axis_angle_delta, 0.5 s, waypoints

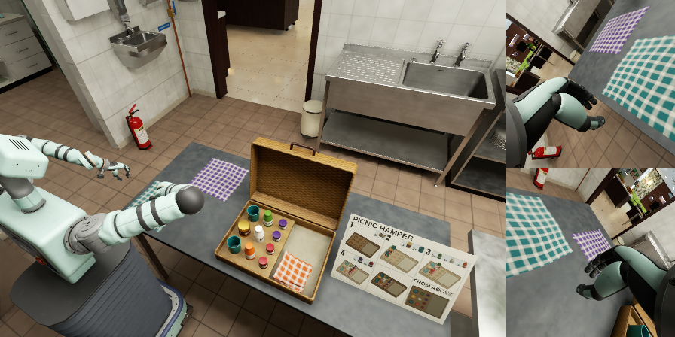R 421 -193 956, -1 0 -100, 96 30 -1, 24, tips 12 21 104, 18 58 105, 3 58 105. L 421 188 958, 0 0 -100, -96 30 0, 24, tips 13 -21 104, 18 -57 106, 3 -58 105. Base. Camera -119 -902 1944, 62 35 -70, 45 -89 -5

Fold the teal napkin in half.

right position: -0.1 0.0 -4.6; rotation: 0.61 -0.75 0.25 0.2; gripper: 2.4; thumb: 0.0 -0.1 0.0; index: 0.0 0.0 0.0; middle: 0.0 0.0 0.0
left position: -0.1 0.1 -4.6; rotation: -0.33 -0.94 -0.04 0.3; gripper: 2.4; thumb: 0.0 0.1 0.1; index: 0.0 -0.1 0.0; middle: 0.0 0.0 0.0
base: 0.0 0.0 0.0
